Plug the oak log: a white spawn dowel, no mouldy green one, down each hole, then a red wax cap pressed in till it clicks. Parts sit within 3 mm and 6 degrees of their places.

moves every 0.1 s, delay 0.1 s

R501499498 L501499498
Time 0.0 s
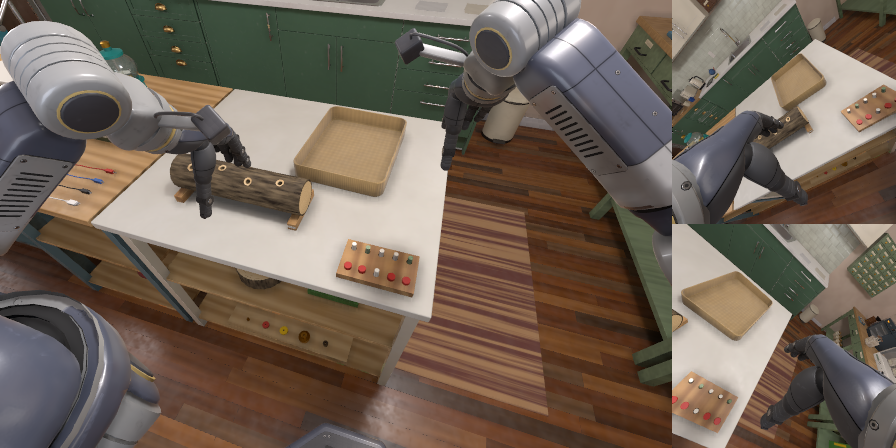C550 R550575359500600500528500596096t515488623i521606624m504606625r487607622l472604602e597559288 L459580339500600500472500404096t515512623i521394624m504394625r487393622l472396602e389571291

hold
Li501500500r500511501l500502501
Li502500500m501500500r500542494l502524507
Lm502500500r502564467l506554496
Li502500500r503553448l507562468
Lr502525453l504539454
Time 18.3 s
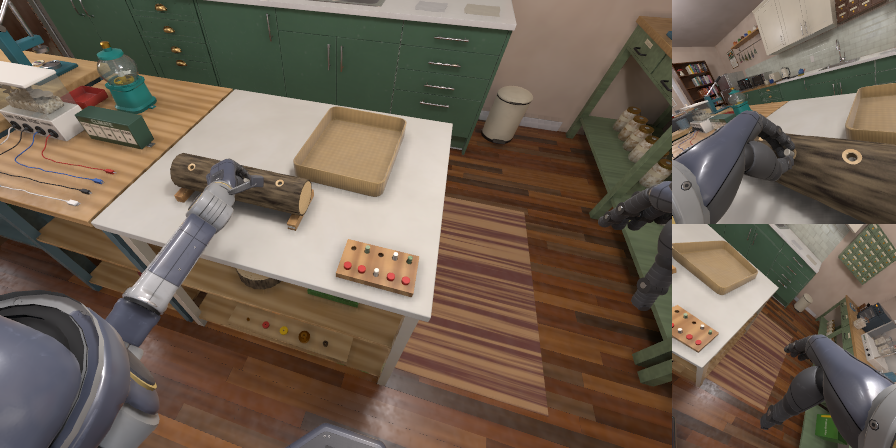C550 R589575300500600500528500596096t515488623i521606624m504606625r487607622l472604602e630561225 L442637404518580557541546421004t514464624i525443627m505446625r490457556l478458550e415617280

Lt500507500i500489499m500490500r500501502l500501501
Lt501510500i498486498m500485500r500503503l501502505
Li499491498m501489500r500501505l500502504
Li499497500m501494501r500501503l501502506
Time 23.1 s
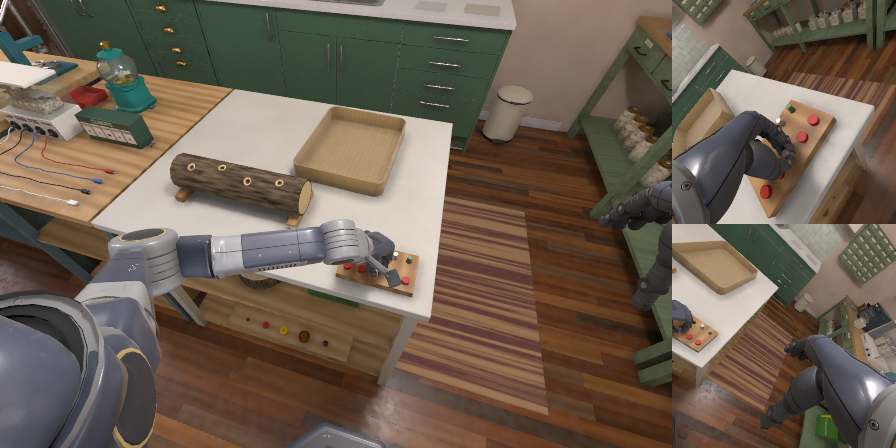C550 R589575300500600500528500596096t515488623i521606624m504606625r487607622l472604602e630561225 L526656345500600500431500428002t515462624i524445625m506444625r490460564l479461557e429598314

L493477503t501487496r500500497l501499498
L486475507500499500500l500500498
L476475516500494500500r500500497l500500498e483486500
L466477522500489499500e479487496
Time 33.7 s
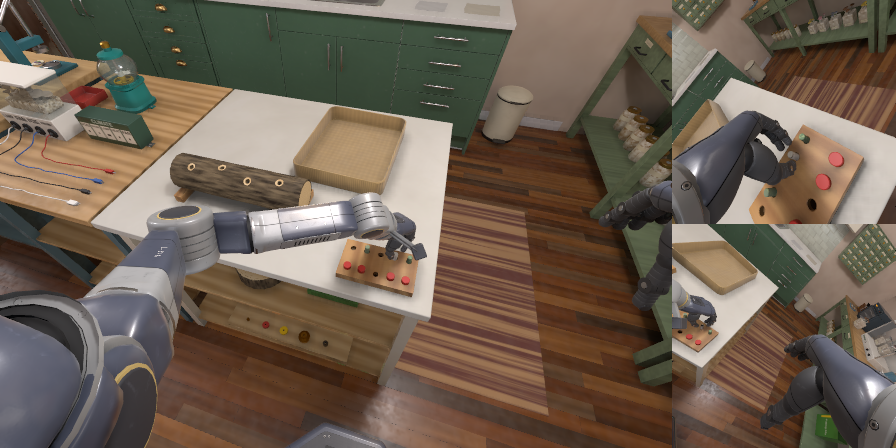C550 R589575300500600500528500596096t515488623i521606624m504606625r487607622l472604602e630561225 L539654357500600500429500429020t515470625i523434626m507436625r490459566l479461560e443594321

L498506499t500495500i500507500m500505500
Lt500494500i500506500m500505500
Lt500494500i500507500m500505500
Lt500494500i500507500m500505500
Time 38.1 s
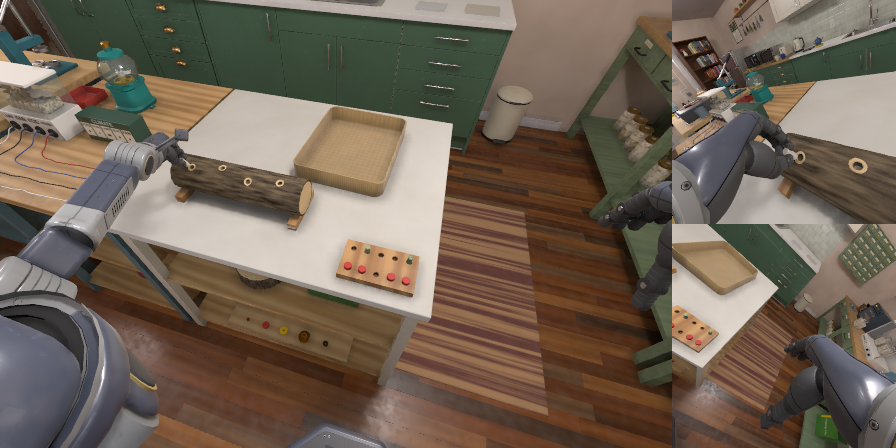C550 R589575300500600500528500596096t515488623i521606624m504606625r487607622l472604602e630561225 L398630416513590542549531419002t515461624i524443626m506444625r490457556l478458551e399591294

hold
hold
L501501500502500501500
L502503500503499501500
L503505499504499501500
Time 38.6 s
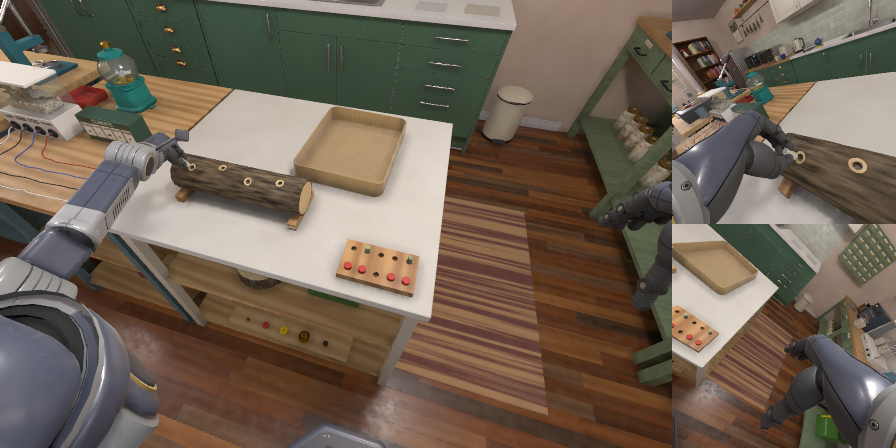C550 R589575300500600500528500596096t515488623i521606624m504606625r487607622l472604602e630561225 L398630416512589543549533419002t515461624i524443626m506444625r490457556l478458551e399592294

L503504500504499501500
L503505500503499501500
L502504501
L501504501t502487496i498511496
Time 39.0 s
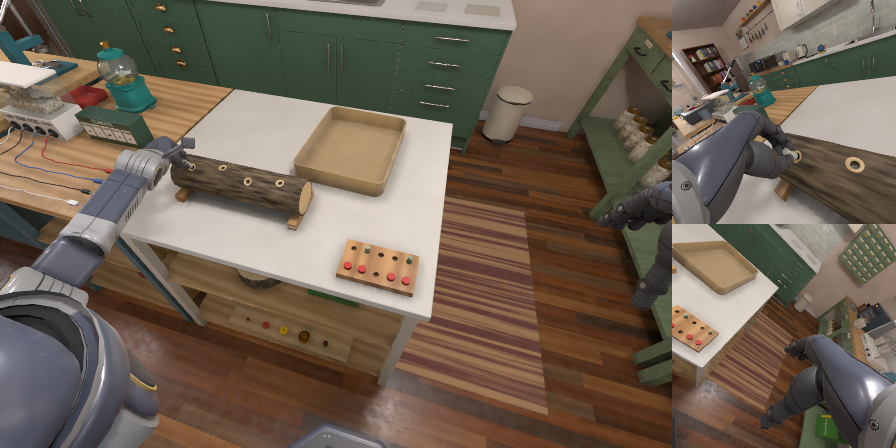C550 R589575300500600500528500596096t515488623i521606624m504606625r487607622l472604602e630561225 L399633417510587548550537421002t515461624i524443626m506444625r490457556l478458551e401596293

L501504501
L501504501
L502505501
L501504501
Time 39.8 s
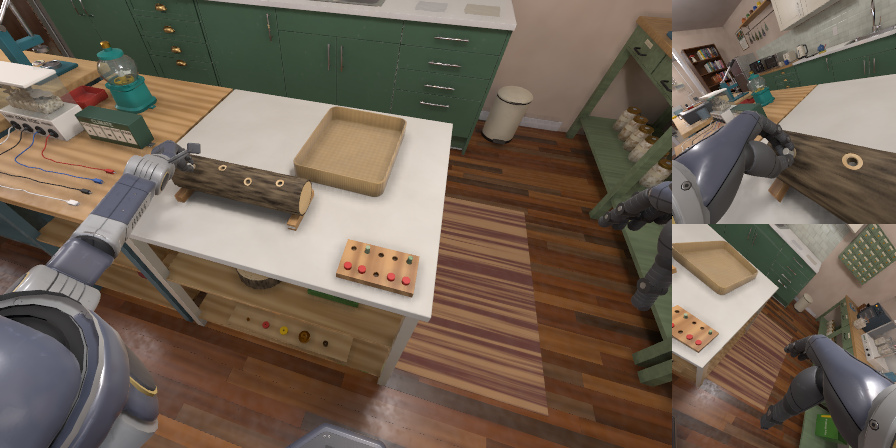C550 R589575300500600500528500596096t515488623i521606624m504606625r487607622l472604602e630561225 L400637419510587548550537422002t515461624i524444626m506444625r490457556l478458551e403597295

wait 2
L501499498
L502499498
hold
Li497512495m500505498
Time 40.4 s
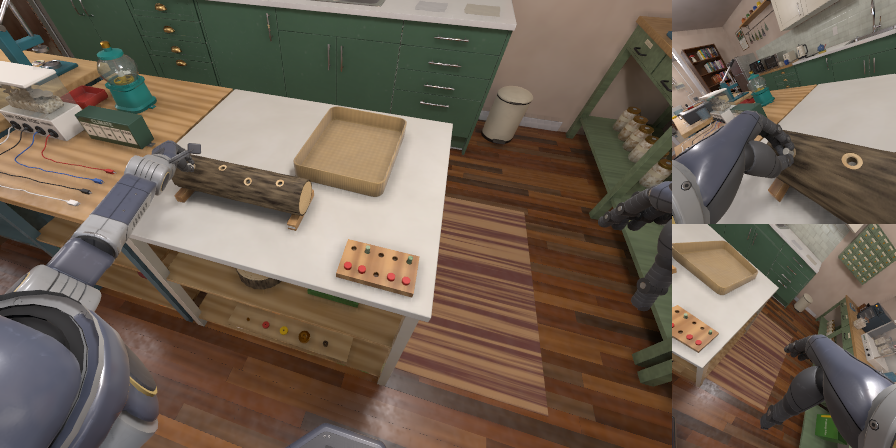C550 R589575300500600500528500596096t515488623i521606624m504606625r487607622l472604602e630561225 L400637419510587548550537422002t515460624i524444626m506444625r490457556l478458551e403597295

hold
hold
Lt501492497i498508497m500503499
Lt500498500i499502500m500501500
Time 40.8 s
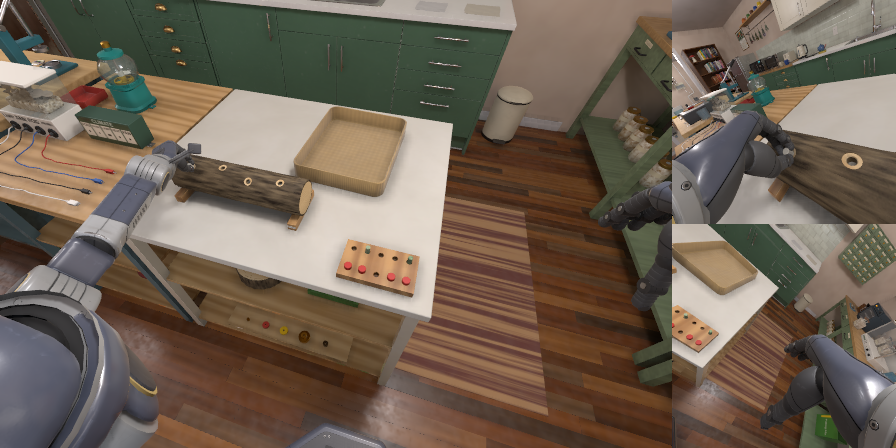C550 R589575300500600500528500596096t515488623i521606624m504606625r487607622l472604602e630561225 L400637419510587548550537422002t515460624i524444626m506444625r490457556l478458551e403597295

Lt500501500i500499500m500499500
Lt500502500i500498500m500498500
Lt500504499i500497499m500496499
Lt500506500i500495500m500495500r500501501l500500501
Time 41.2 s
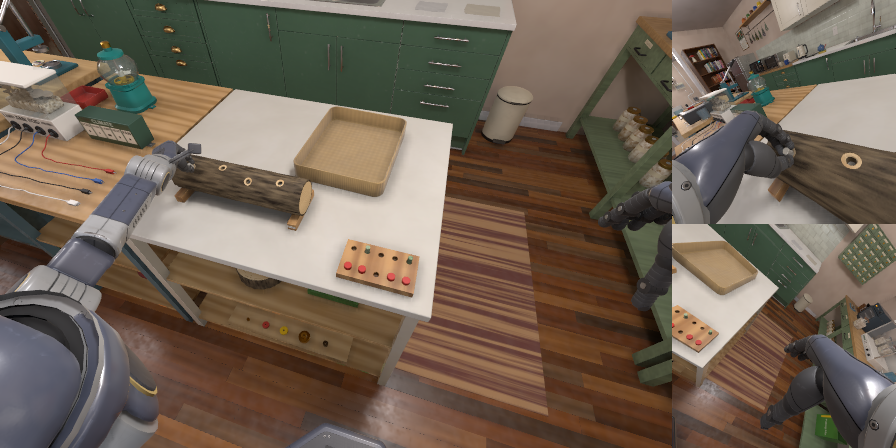C550 R589575300500600500528500596096t515488623i521606624m504606625r487607622l472604602e630561225 L400637419510587548550537422005t514462624i525441626m506442625r490457556l478458551e403597295

L501498499t501514500i501486499m500485500r500502504
Lt501514500i499486499m500482500r500501503l501502505
Li499491499m500490500r500501506l500501504
Lt500505500i499498500m500499500
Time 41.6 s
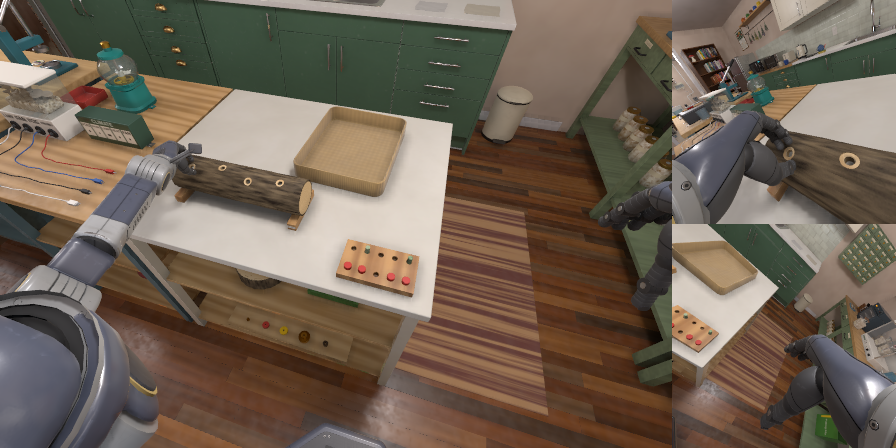C550 R589575300500600500528500596096t515488623i521606624m504606625r487607622l472604602e630561225 L401637419510587548550537421034t515475624i525428625m506426625r490458559l478460554e403597295

Lr500500502l501502503
Lm500503500r500500502l501501503
L500498498r500500502l501501503
L500495496
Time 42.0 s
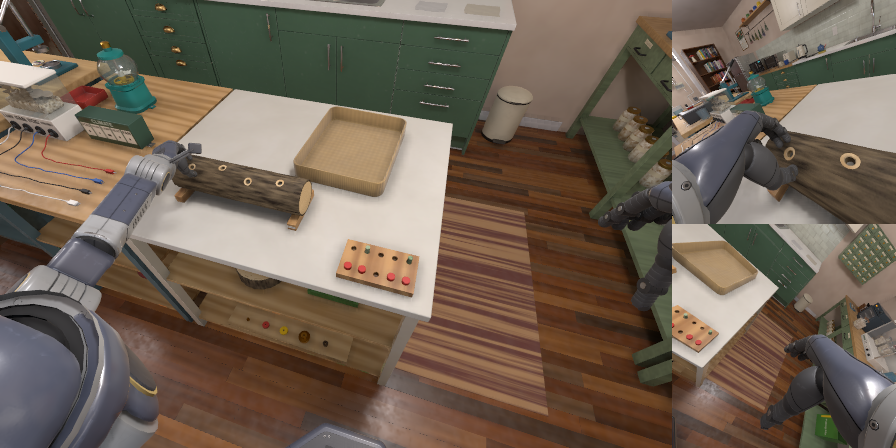C550 R589575300500600500528500596096t515488623i521606624m504606625r487607622l472604602e630561225 L400636419510587548550537422036t515478624i524428625m506428625r490459564l479461558e403597295

L502493493500501500500r500500502
L511491487499504501500
L523491480497508503500r500501501e489498486
L535494474496511504500r500501501e488498484
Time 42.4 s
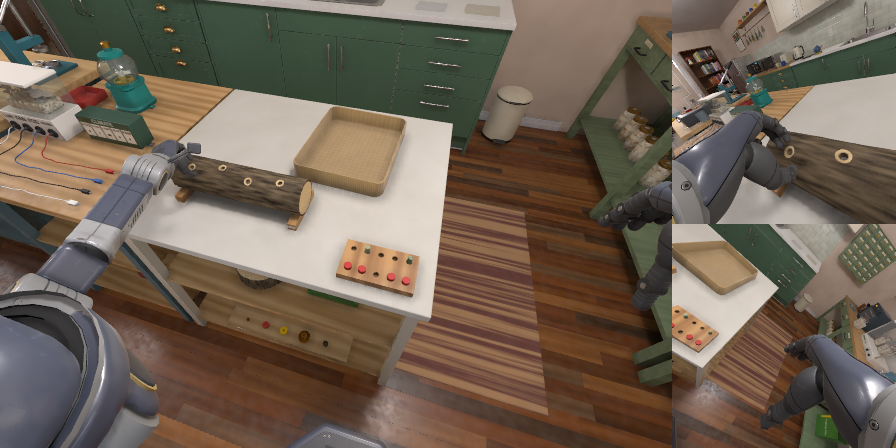C550 R589575300500600500528500596096t515488623i521606624m504606625r487607622l472604602e630561225 L404634415511588546546537419035t515478624i524428625m506428625r490459565l479461559e401597292

L543498471495513504500e491500484
L547501470495514504500e493500487
L547502471495514505500
L547503472495514505500
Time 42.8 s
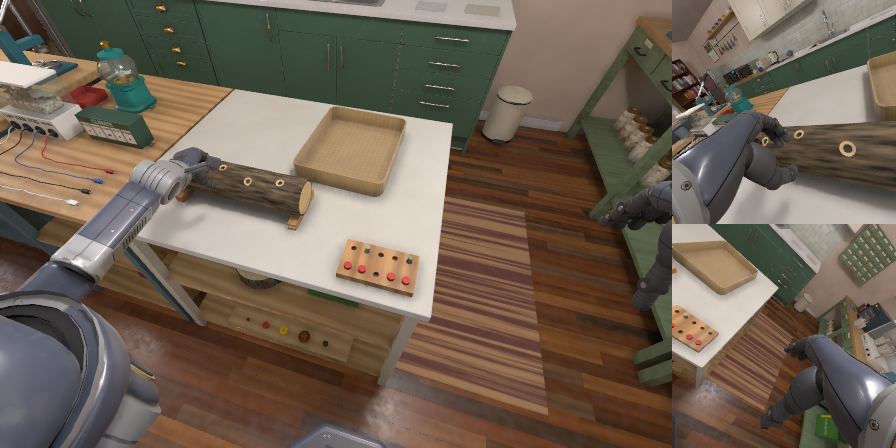C550 R589575300500600500528500596096t515488623i521606624m504606625r487607622l472604602e630561225 L425633401513592537524533409035t515478624i524428625m506428625r490460566l479461559e397598284

L548503472494515504500e497497497
L548504472494514504500e497494501
L547504472495514505500e499495504
L547505472495514505500e501497507
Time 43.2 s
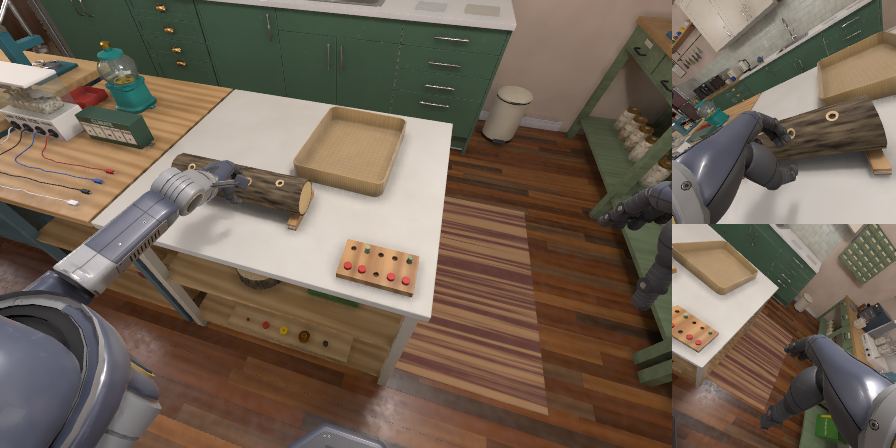C550 R589575300500600500528500596096t515488623i521606624m504606625r487607622l472604602e630561225 L446636388513596527502527404035t515478624i524428625m506428625r490460566l479461559e396597283

L548505473495514504500e502497510
L548506473495514504500e504497513
L548507473494514504500e507497516
L547507473494514504500e509497519
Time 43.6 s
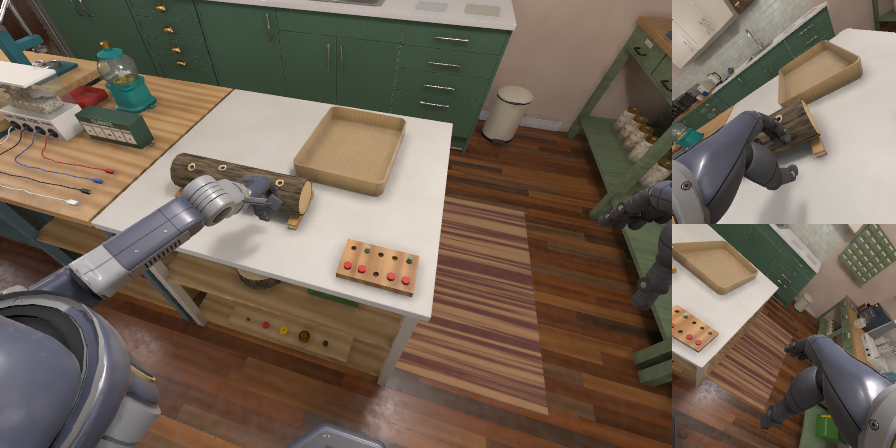C550 R589575300500600500528500596096t515488623i521606624m504606625r487607622l472604602e630561225 L466638376510598516480518404035t515478624i524428625m506428625r490460566l479461559e398596288

L547507473495514505500e511497521
L547508473495514505500e514498524
L548509473495514504500e518499525
L547510474495513504500e521499526
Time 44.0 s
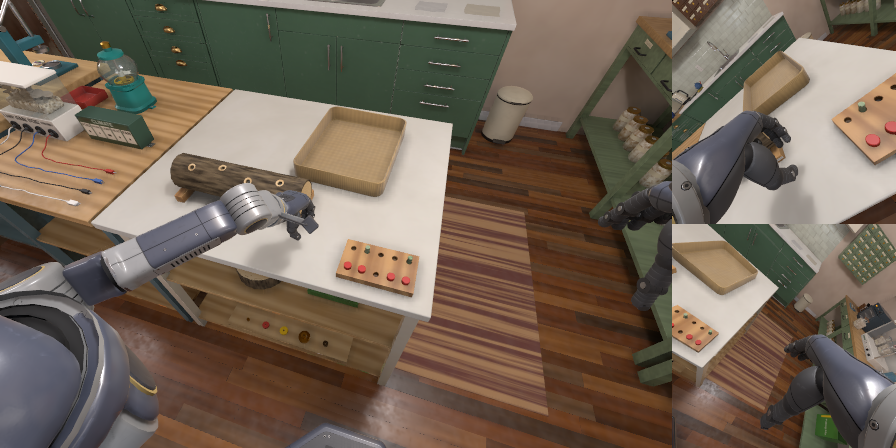C550 R589575300500600500528500596096t515488623i521606624m504606625r487607622l472604602e630561225 L485642365506599508461510408035t515478624i524428625m506428625r490460566l479461559e402595295

L546511474495513504500e524500526
L542512476496512504500e525502523
L535512480497509503500e524504518
L525512485e519507510
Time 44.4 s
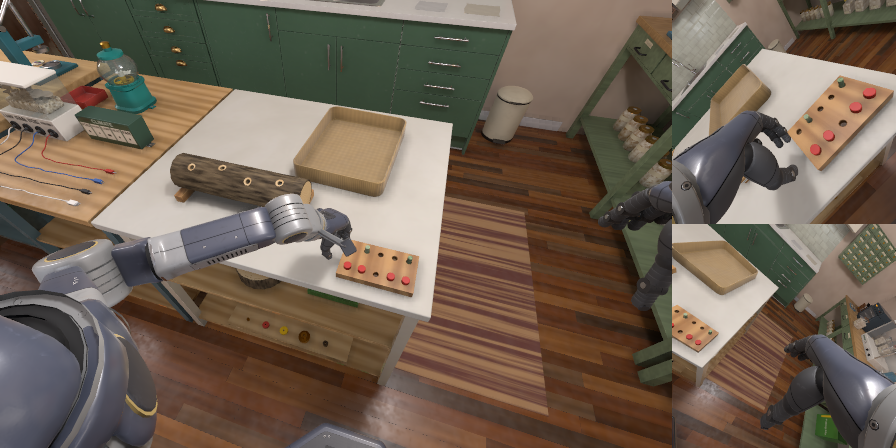C550 R589575300500600500528500596096t515488623i521606624m504606625r487607622l472604602e630561225 L503647354501600501444501417035t515478624i524428625m506428625r490460566l479461559e412595306

L516511490
L506506495
L501501498
hold
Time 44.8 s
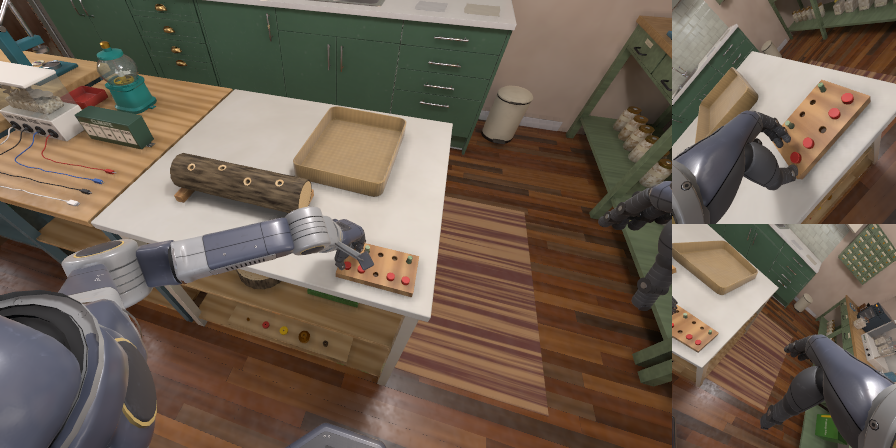C550 R589575300500600500528500596096t515488623i521606624m504606625r487607622l472604602e630561225 L509651351500600500443500418035t515478624i524428625m506428625r490460566l479461559e418598308

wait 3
L498499500
hold
hold
L499509499t500499500i500502500m500501500
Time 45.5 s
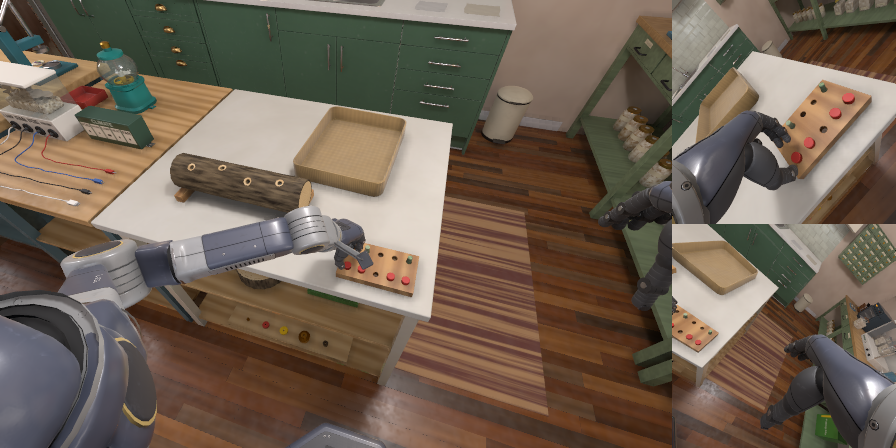C550 R589575300500600500528500596096t515488623i521606624m504606625r487607622l472604602e630561225 L509651351500600500443500418035t515478624i524428625m506428625r490460566l479461559e417598308

L499517499t500495500i500505500m500505500
L499517499
L499512499t500495500i500505500m500505500
Lt500496500i500505500m500505500
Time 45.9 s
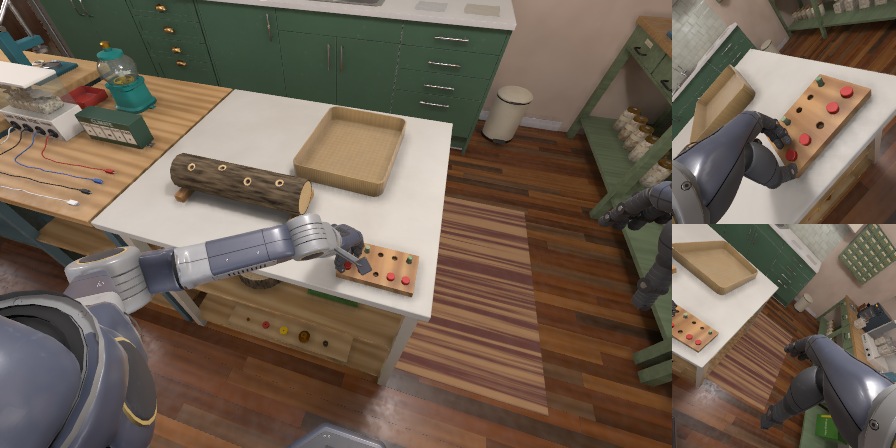C550 R589575300500600500528500596096t515488623i521606624m504606625r487607622l472604602e630561225 L509657351500600500443500418027t515474624i524432625m506433625r490460566l479461559e418601306

L499501499t500496500i500505500m500505500
Lt500496500i500505500m500505500
Lt500496500i500505500m500505500
Lt500496500i500505500m500505500
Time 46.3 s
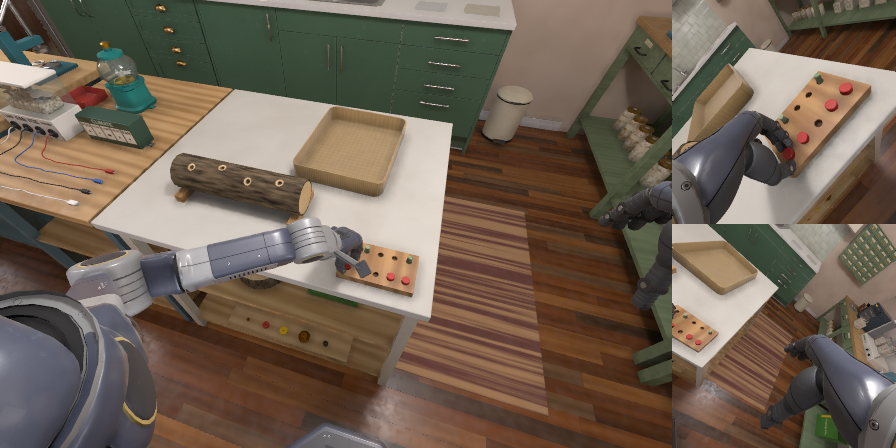C550 R589575300500600500528500596096t515488623i521606624m504606625r487607622l472604602e630561225 L509658351500600500443500418018t515470624i524437625m506438625r490460566l479461559e418602306

Lt500501500i500506500m500505500
Lt500498499i499502499m500501499
L500499499t500493498i499502499m500502499r500500499l500500499
L499493499t501487496i499503498m500503498r500500497l501500497
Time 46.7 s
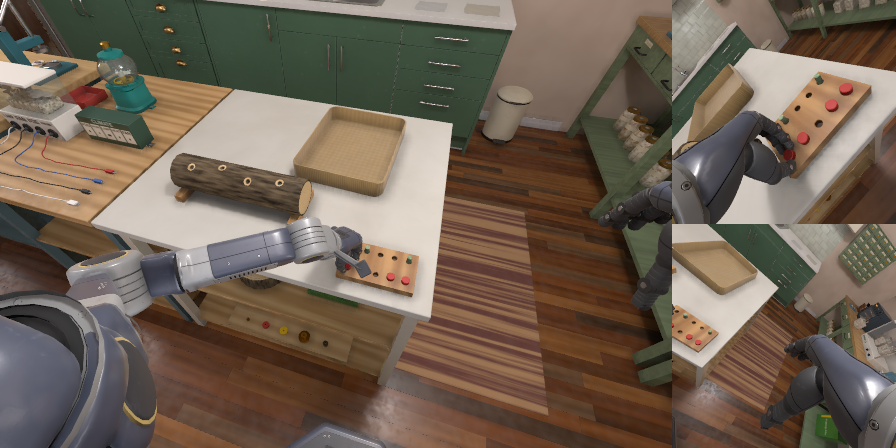C550 R589575300500600500528500596096t515488623i521606624m504606625r487607622l472604602e630561225 L509658351500600500443500418014t515470625i524441626m506441625r490460566l479461559e418602306

L498486500t501489497
L494480505500499500500i499505499r500500497e495488506
L488477511501496499500m500505498r500500497l501500497e492487505
L479476520502491498500e489491499
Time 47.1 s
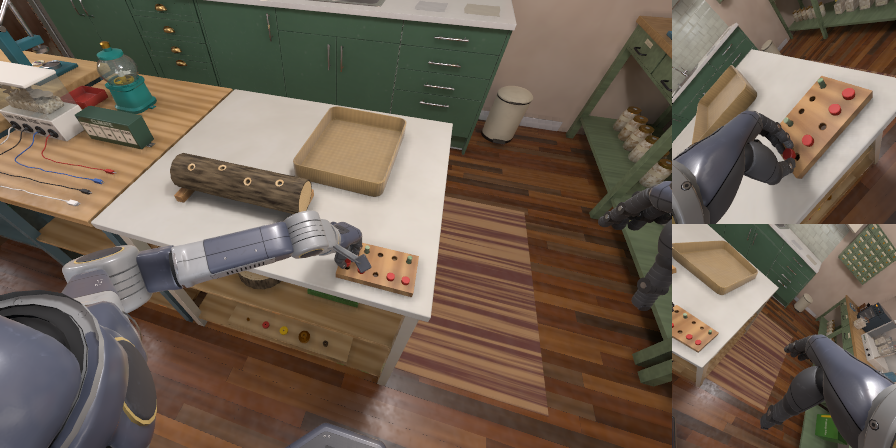C550 R589575300500600500528500596096t515488623i521606624m504606625r487607622l472604602e630561225 L507651353500600500444500417012t515468624i524440626m506440625r490460563l479461556e416598308

L473475526504487497500i499505498r500500497e488494495
L469476530504485497500r500500497l500500498e489495494
L468478531504484497500e491496495
L468480532504484497500e492497495
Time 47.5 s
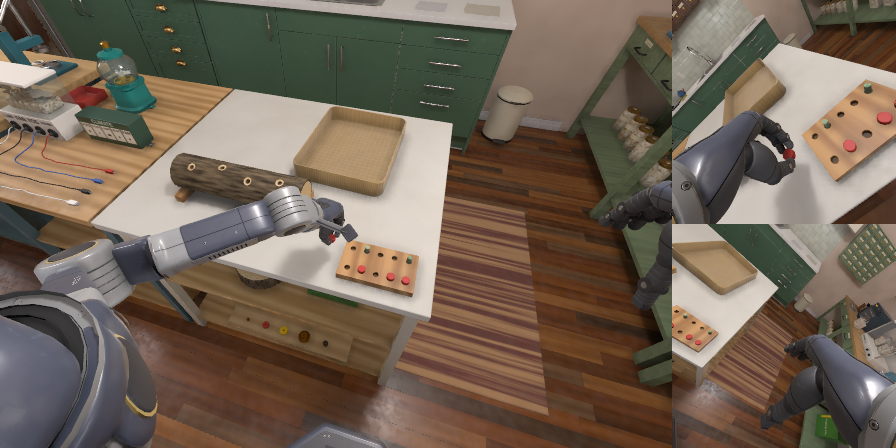C550 R589575300500600500528500596096t515488623i521606624m504606625r487607622l472604602e630561225 L496641365504600506462507408012t515468624i524441625m507440625r490460559l479461553e411595305

L467482532504484497500m499505498r500499498l500499499e494497496
L467483533504484497500e495497498
L467484533505484497500e497497500
L468486533505484497500e499498501
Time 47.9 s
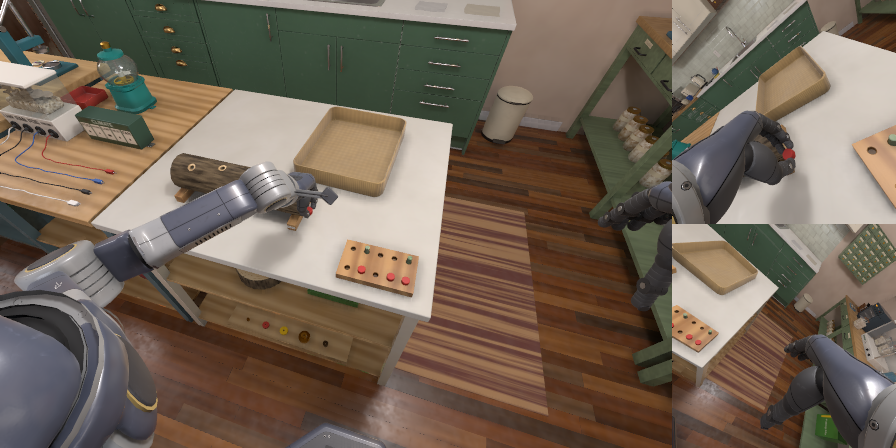C550 R589575300500600500528500596096t515488623i521606624m504606625r487607622l472604602e630561225 L482633380507599513486514402012t515468624i524441625m506441625r490460557l479460552e408594304

L468488533504485497500t501491498r500499499l500499499e501498503
L470491532504486497500e503498504
L474494529504487497500e504498505
L481501521503491498500r499499499l500499499
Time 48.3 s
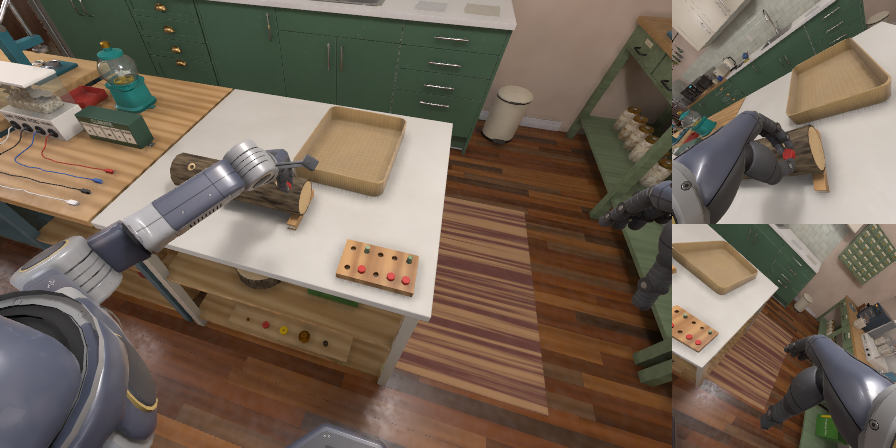C550 R589575300500600500528500596096t515488623i521606624m504606625r487607622l472604602e630561225 L469629395508598520509520402012t515468624i524441625m506441625r490459557l478459551e409593305

L488505514502495499500
L495504507
hold
hold
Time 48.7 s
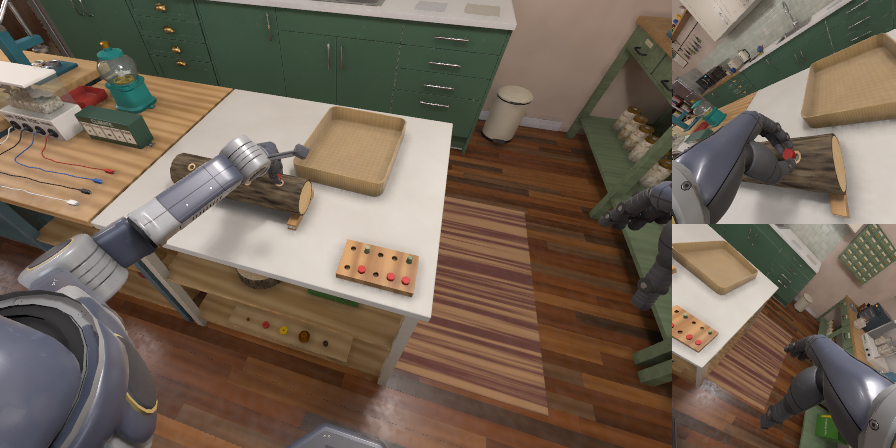C550 R589575300500600500528500596096t515488623i521606624m504606625r487607622l472604602e630561225 L464630401508597523516521404012t515468624i524441625m506441625r490458556l478458550e410594305

hold
hold
L500502499501500501500
L500504500502499502500
L500504500
